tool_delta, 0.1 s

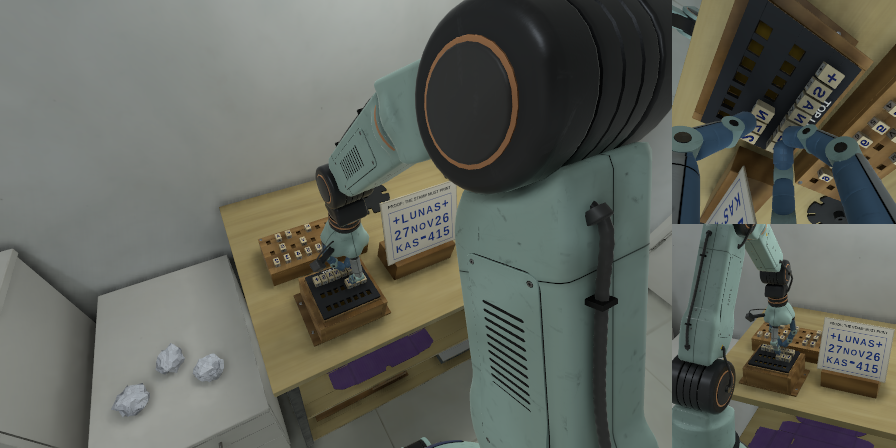R 20 581 421, 3 100 6, -43 -4 90, 18, tips 0 -36 147, 7 3 146, -7 4 146. Base. Camera 705, 0 73 69, 100 0 0

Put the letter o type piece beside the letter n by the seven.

R487539500500501500498t500500500i498500499m502500499 B500500500
